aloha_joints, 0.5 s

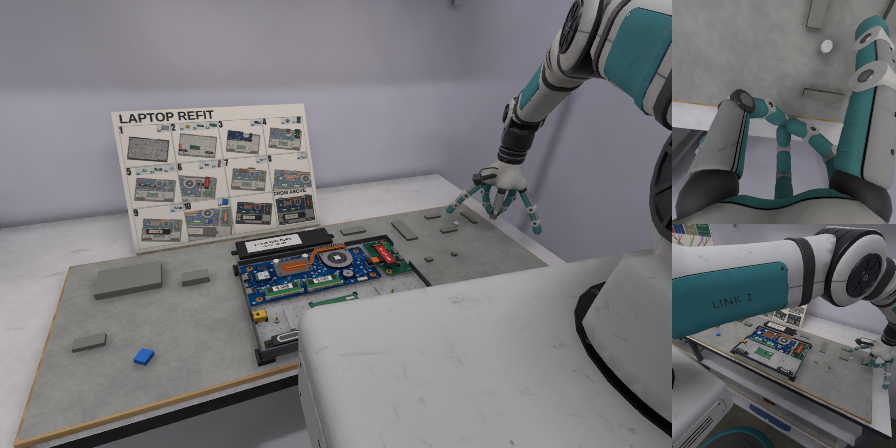R joints 33 77 45 0 57 7, 661 -390 46, 0 0 -100, 77 -64 0, 6, tips 0 -11 133, 102 -33 138, 7 8 133, -7 9 133, -101 -33 138. Torso joints 778. Base. Camera -2 248 501, 81 -27 -52, -29 -96 5
[0.577, 1.352, 0.789, 0.003, 0.998, 0.121, 0.04, 0.000, -0.011, 0.133, 0.102, -0.033, 0.138, 0.007, 0.008, 0.133, -0.007, 0.009, 0.133, -0.101, -0.033, 0.138, 0.778, 0.000, 0.000, 0.000]

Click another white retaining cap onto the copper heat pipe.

[0.557, 1.279, 0.902, 0.004, 0.959, 0.105, 0.00, 0.000, -0.010, 0.131, 0.101, -0.033, 0.138, 0.004, 0.006, 0.132, -0.005, 0.007, 0.131, -0.102, -0.034, 0.138, 0.778, 0.000, 0.000, 0.000]
